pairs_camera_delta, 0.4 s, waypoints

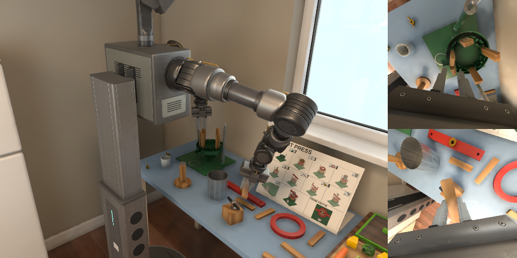R 221 246 1270, -24 75 61, 94 33 -4, 23. L 46 -11 1748, 2 93 36, 99 -6 10, 27. Base. Camera 1667, 1 -92 -40

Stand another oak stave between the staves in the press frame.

R: position x=-24 y=-91 z=+92 rotation rx=+18.4 ry=-18.7 rz=-5.0 grip=-23 | L: position x=+31 y=-24 z=-99 rotation rx=-6.8 ry=+26.1 rz=-0.8 grip=+5
